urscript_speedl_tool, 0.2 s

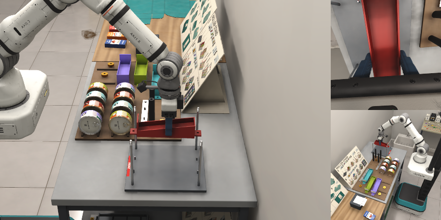R 18 891 1296, 0 100 0, 1 0 100, 53. Base. Camera 1044, 0 54 84, 100 -1 0

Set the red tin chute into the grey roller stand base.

speedl(in_tool([0.001, -0.001, 0.184, 0.00, 0.00, 0.00]), a=5)
rq_move(143)
set_base([0.000, 0.000, 0.00])
